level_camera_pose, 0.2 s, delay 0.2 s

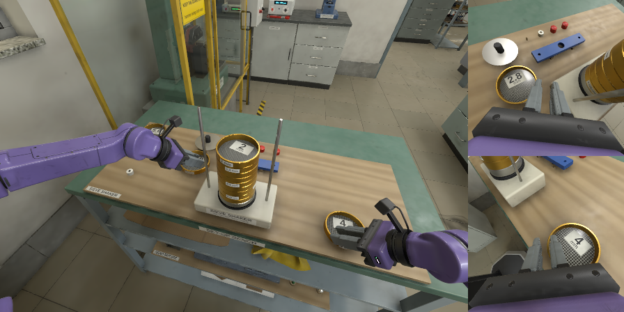R 269 520 251, -49 71 51, 72 0 70, 20. L -119 477 478, 58 71 40, 57 0 -82, 20. Base. Camera 1434, 0 69 72, 100 0 0
R567630313451571551572500570020 L470619369558571540557500418020 B500500500

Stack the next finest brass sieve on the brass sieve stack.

L472630377558570541558500418020
